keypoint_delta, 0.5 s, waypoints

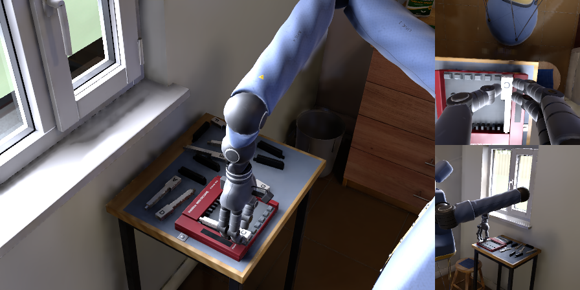R 77 1038 890, 5 100 -6, -54 -2 -84, 18, tips 0 -22 176, 15 18 177, -15 18 178. Base. Camera 1098, 1 65 76, 100 -2 0

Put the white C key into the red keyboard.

R498506500492500488508500512t500510497i500493497m500492497 B500500500
